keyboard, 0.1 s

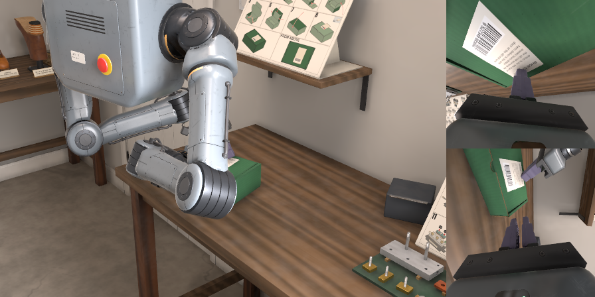R -28 701 1396, 54 44 72, 26 -90 35, 12. L 16 753 1599, 43 90 -1, 3 0 100, 0. Base. Camera 850, 0 42 91, 100 0 0

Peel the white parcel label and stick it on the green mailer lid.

L> a9 r1 s13
